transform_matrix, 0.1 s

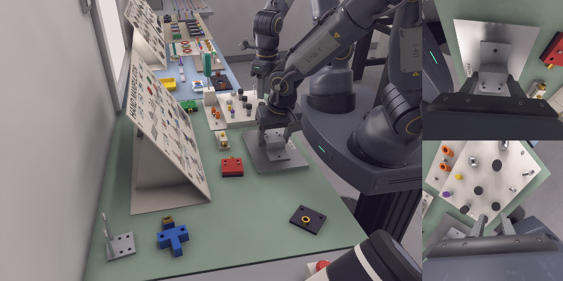R 293 -163 867, 0 0 -100, -70 -71 0, 35. L 327 48 819, 0 -26 -97, 100 0 0, 64. Base. Camera 587 753 1323, -10 -82 -56, -99 14 -4
right matrix: 0.713 -0.701 -0.003 0.293 -0.701 -0.713 0.001 -0.163 -0.003 0.002 -1.000 0.867; gripper: 0.035
left matrix: -0.002 1.000 0.000 0.327 0.965 0.002 -0.261 0.048 -0.261 0.000 -0.965 0.819; gripper: 0.064
base: 0.000 0.000 0.000

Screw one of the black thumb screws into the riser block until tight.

right matrix: 0.775 -0.633 -0.004 0.293 -0.633 -0.775 0.001 -0.156 -0.003 0.002 -1.000 0.865
left matrix: -0.002 1.000 0.000 0.327 0.965 0.001 -0.261 0.050 -0.261 0.000 -0.965 0.826
